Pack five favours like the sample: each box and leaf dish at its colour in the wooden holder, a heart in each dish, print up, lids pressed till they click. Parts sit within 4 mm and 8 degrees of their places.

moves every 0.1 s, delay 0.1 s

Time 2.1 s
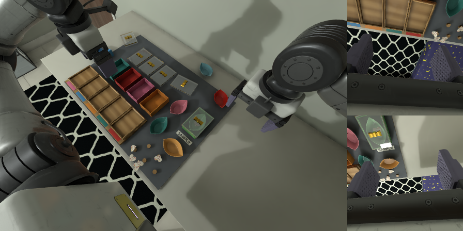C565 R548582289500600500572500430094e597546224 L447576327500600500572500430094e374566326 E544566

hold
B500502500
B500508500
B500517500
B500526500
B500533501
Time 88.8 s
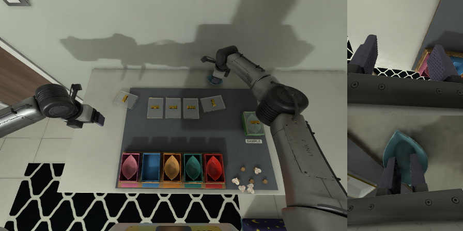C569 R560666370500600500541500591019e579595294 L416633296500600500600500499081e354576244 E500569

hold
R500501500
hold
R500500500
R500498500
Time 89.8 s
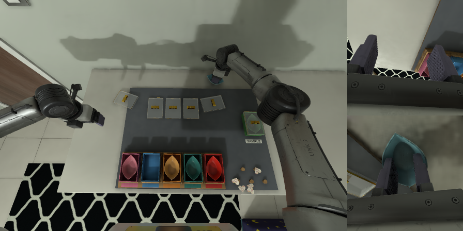C569 R560664370500600500541500591028e580594294 L416633296500600500600500499081e354576244 E500569

hold
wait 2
R500499500
R500496500e500495500 L500501500e500498500
R500493500e500491500 Le500495500
R500491500e499490500 Le501493500
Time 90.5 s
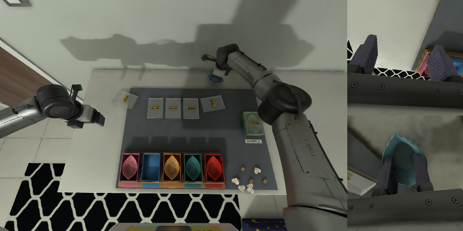C569 R560663370500600500541499591028e580593295 L416635296500600500600500499081e354577244 E500569

R500489500e499488500 Le501492501
R500486500e500486500 Le501490501
R500484500e500484500 Le501489501
R500482500e500482500 Le501488501
R500481500e500481500 Le502488502
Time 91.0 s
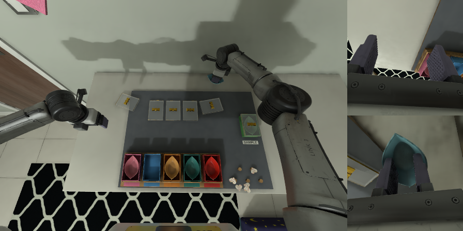C569 R560663370500600500541500591028e580594294 L416642296500600500600500499081e355580244 E500569

R500480500e501480500 Le502488502
R500479500e501480500 Le502488502
R500479500e501480500 Le502488502
R500479500e501480500 Le502487502
R500479500e501480500 Le502487502
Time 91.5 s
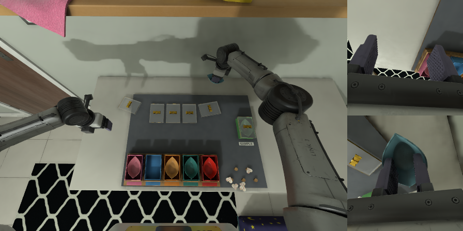C569 R560662370500600500541500591028e581593295 L416654296500600500600500499081e356583246 E500569

R500480500e501480500 Le503488502
R500481500e500481500 Le503488502
R500483500e498482500 Le503488503
R500486500e497483500 Le503487503
R500488500e498486500 Le502490502
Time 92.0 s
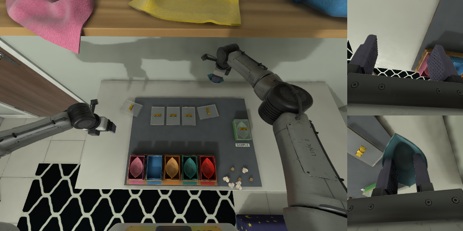C569 R560663370500600500540500591028e580593295 L416665296500600500600500499081e358587248 E500569

R500490500e500490500 L500499500e502493501
R500492500e500493500 Le501495500
R500495500e500495500 L500499500
hold
hold
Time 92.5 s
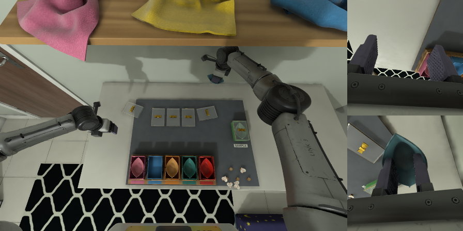C569 R560663370500600500541500591028e580593295 L416668296500600500600500499081e358589248 E500569

hold
hold
R494499492500504500500
R487500482500509500500
R480504470500512500500
R472508460500513501500
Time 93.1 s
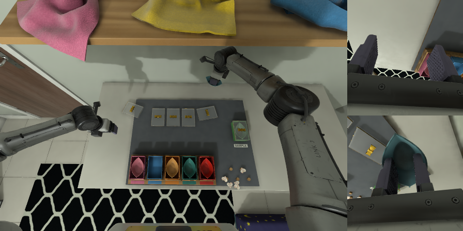C569 R555664363500600501551499586028e588593292 L416668296500600500600500499081e358589248 E500569

R468509455500513501500
R467509454499513500500e514503493
R467508455499512500500e509502495
R467508455500512501500e505505496 L500500500
R468509455500512500500
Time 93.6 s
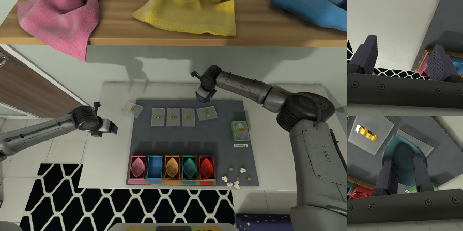C569 R537669338500600501570500572028e596596288 L416668296500600500600500499081e358589248 E500569

R468510454499511500500
R467509455499511501500
R467509455500511501500
R468508455500511500500
R467509455499511500500e484514501
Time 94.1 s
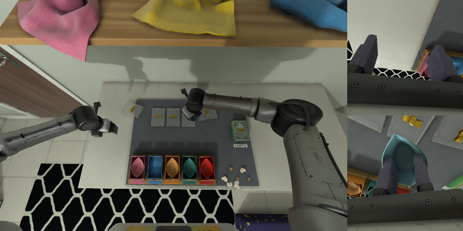C569 R521674316500600501582500557028e594602287 L416668296500600500600500499081e358589248 E500569

R467509455499511500500
R468508455500511500500
R468508455500511500500
R468509455500511500500
R467509455500511500500
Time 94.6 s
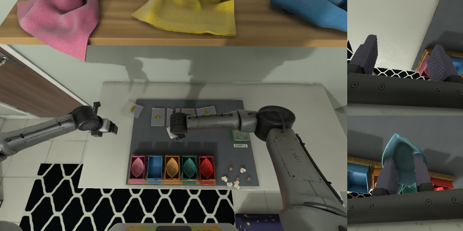C569 R503678291500600501592500539028e584611286 L416668296500600500600500499081e358589248 E500569

R467509455499512500500e470523493
R467509455499512501500e468523491
R468509455500512500500
R468509454500513500500
R469508456500513500500
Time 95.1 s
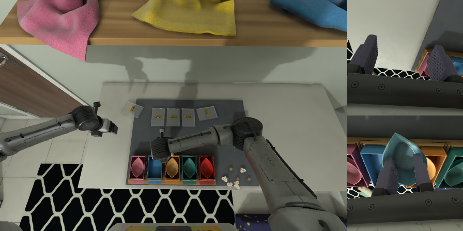C569 R485683266500600500598500518028e567625281 L416668296500600500600500499081e358589248 E500569

R474507463500513500500
R481505473500512500500
R490502486500507500500e489507492
R497501496e496500499
hold
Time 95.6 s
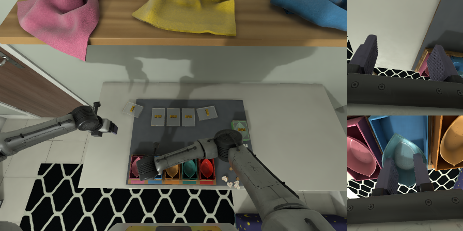C569 R474686252500600501600500499028e553635272 L416668296500600500600500499081e359589248 E500569

hold
hold
hold
R500510501499501501500
R500520500
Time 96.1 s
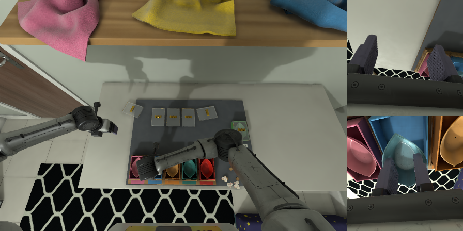C569 R474686252500600500600500499028e553635272 L416668296500600500600500499081e358589248 E500569

R501521499
R500515500
R500510501
R500506500
hold
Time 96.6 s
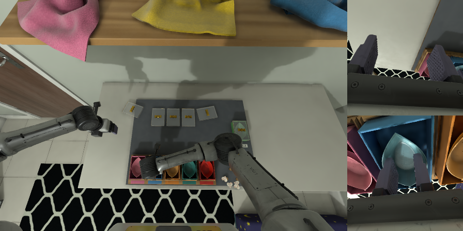C569 R475695252499600499600501498028e554638269 L416668296500600500600500499081e358589248 E500569

hold
R500500501500500500490
R500500501500500500490
R500500500500500500490
R500500500500500500495
R500498500500500500503
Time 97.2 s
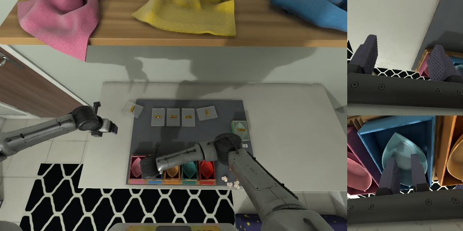C569 R475696252499600499600501498018e554638269 L416668296500600500600500499081e358589248 E500569

R502488500500499500500
R507479500501499500515e506492510
R523479500503498501500e522490511
R541485500504497501500e539491508
R552492499504497501500e549491504
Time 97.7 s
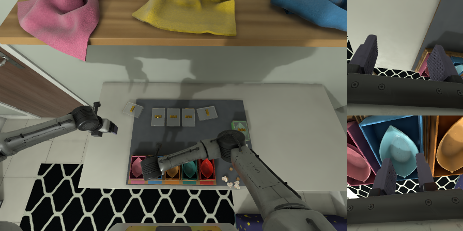C569 R479688252499600502600501500036e559635272 L416668296499600500600501499081e359589248 E500569

R554496499504498501500e551490501
R552497500504498501500e551488498
R552499500504497500500e551487495
R553500499504497500500e551485491
R553501499504498500500e552482488
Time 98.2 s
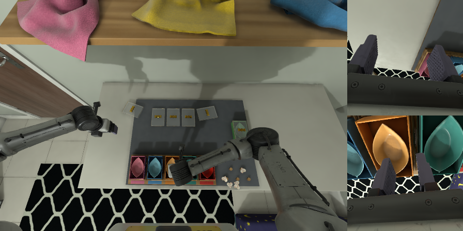C569 R508685251496599510600503505036e586629272 L416668296500600500600500499081e358589248 E500569

R552502499504498500500e552480484
R552502500504498500500e551478481
R552503500504498501500e551475477
R552504500504498501500e549473473
R553504499503498500500e546471470
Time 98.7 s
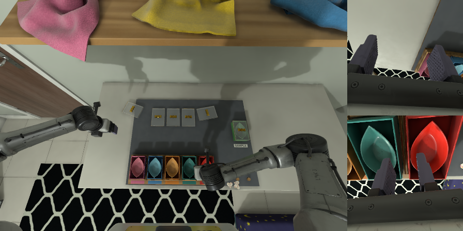C569 R536686251495598517599504509036e615618262 L416668296500600500600500499081e358589248 E500569

R552505499504497500500e543470467
R552506499504497500500
R552507499504498500500e537473454
R552507500504498500500
R552508499504498500500
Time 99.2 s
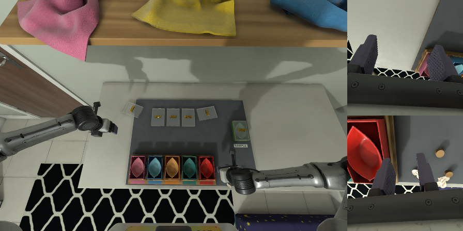C569 R568690250493597525599503515036e641599237 L416668296500600500600500499081e358589248 E500569

R551511500504498500500
R548513499505497500500
R539514499505497500500
R526513499503498500500
R512508501
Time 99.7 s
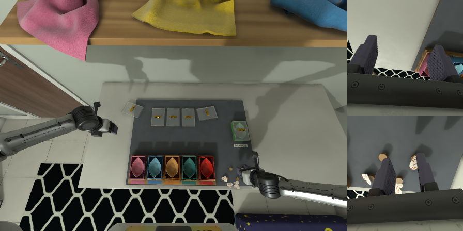C569 R591695250492595531598502520036e647590224 L416668296500600500600500499081e358589248 E500569

R503503501501500500500
hold
hold
hold
hold
R500500501
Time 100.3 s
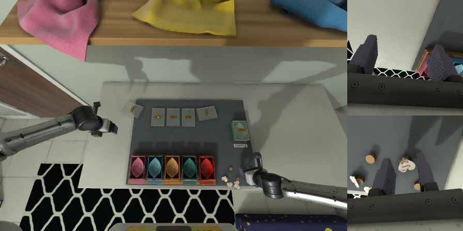C569 R595698250491594533598502520036e648590223 L416668296500600500600500499081e358589248 E500569

hold
R499500501
hold
R500500500
hold
R500503501
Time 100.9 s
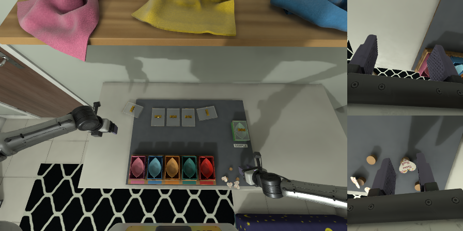C569 R594698250491594533598502520036e647590223 L416668296500600500600500499081e358589248 E500569

R499508502500501498500
R498510503e495509511
R498508503501500499500
R500505503
hold
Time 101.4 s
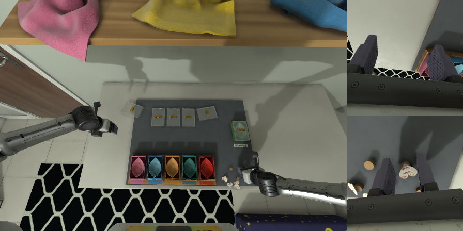C569 R594701252493594534598500520036e646593227 L416668296500600500600500499081e359589248 E500569

R500500499499500500491
hold
R500500500500500500500
hold
hold
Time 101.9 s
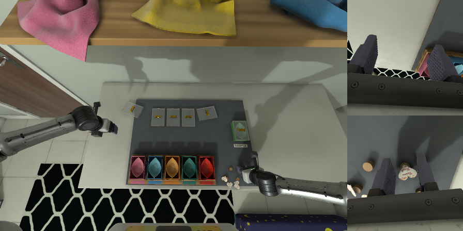C569 R594702252494594533598500520032e646593227 L416668296500600500600500499081e358589248 E500569

hold
R498496500500497499500
R495489500499493497500
R485484500497486495500e501496502
R469483499495477493500
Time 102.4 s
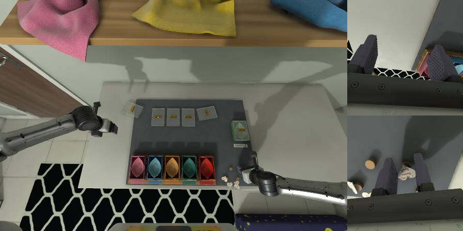C569 R593700252494594533597498525029e646592227 L416668296500600500600500499081e358589248 E500569

R456484499495472492500
R450486500495471493500e485518529
R449488499495472494500
R448490498495473494500
R448491500496474495500
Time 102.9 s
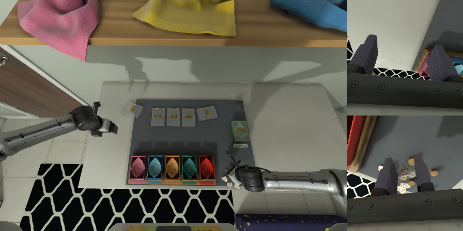C569 R568691251493598519569491571029e637602245 L416668296500600500600500499081e358589248 E500569

R447492500496475496500e460520551
R448493499495475497500e454516552
R447494499495475497500e449515549
R447495500496475498500e446512544
R447495499496475499500e443508540
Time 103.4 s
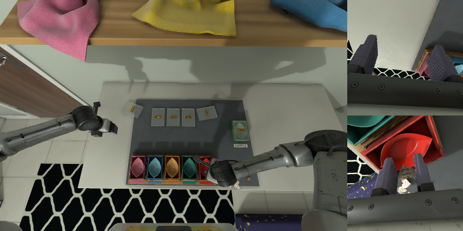C569 R539687251494600508527494596029e611611271 L416668296500600500600500499081e358589248 E500569

R448495499495476499500e441504536
R448496500495476500500e440500532
R447497500495475501500
R447497499496475501500
R447498498496475501500
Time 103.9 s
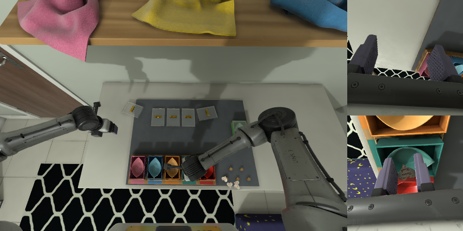C569 R510685251493600496480503598029e578611288 L416668296500600500600500499081e358589248 E500569

R447498499496475502500
R447499500495475503500
R448500500495474504500
R448501499495474505500
R448502499495473505500
